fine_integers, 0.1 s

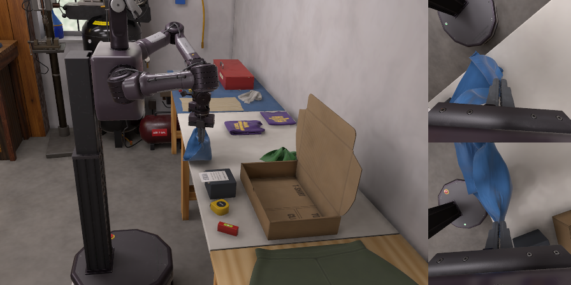R 390 -36 157, 1 4 -100, 96 -29 0, 2. L 400 126 159, 0 -10 -100, 68 73 -7, 3. Base. Camera 157 -1594 902, 17 89 -43, 99 -17 4
39023,-3626,15730,-24981,-18603,-568,230,40018,12556,15941,11422,28852,-1435,299,0,0,0

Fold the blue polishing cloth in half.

39249,-4026,17895,-24514,-19440,-281,53,40006,13037,17927,13346,28042,-1212,147,0,-4,0
